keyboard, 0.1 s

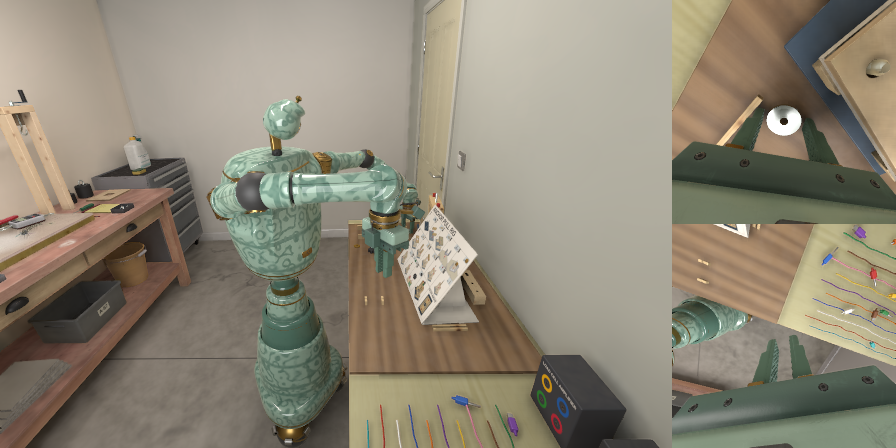R 95 412 635, 0 100 0, 53 0 -85, 17. L 353 740 1527, 0 100 0, 46 0 -89, 55. Base. Camera 765, -2 41 91, 100 5 0

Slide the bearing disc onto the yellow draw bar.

-
